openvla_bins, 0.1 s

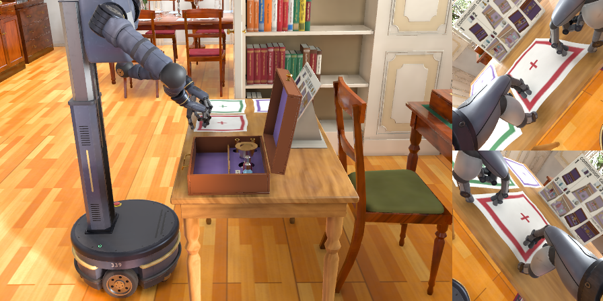R -126 -115 2143, 6 91 41, 93 -20 30, 40, tips 14 19 125, 24 74 126, 6 75 125, -10 41 66, -22 39 60. L -122 -182 2302, 6 93 37, -94 -7 32, 40, tips 15 -19 125, 23 -75 125, 6 -74 125, -10 -40 66, -21 -39 59. Base. Camera 742, -2 -92 -39

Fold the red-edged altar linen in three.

128 129 128 128 128 128 107 128 128 128 128 128 128 128 128 128 128 128 128 128 128 128 128 128 128 128 128 128 107 128 128 128 128 128 128 128 128 128 128 128 128 128 128 128 128 128 128
